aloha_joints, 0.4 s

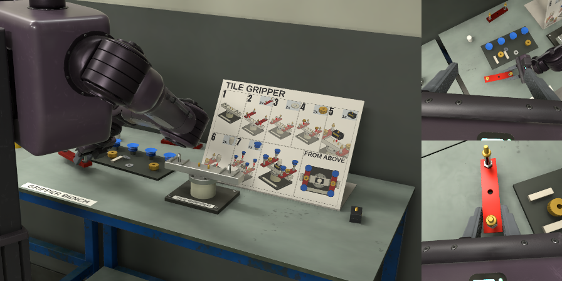R joints 54 -14 -94 70 -38 -18 -122, 296 350 35, -6 68 -73, 100 8 0, 29. L joints 101 147 -58 143 -78 30 -94, 256 435 344, 63 -9 -77, -19 -98 -4, 110. Torso joints 765. Base. Camera -486 -1145 714, 61 71 -35, 77 -64 3
[1.766, 2.561, -1.020, 2.504, -1.361, 0.526, -1.639, 1.00, 0.944, -0.253, -1.639, 1.219, -0.661, -0.306, -2.126, 0.27, 0.765, 0.000, 0.000, 0.000]

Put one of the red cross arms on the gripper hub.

[1.766, 2.561, -1.019, 2.505, -1.362, 0.526, -1.639, 1.00, 0.965, -0.009, -1.555, 1.603, -0.703, -0.554, -1.893, 0.00, 0.765, 0.000, 0.000, 0.000]
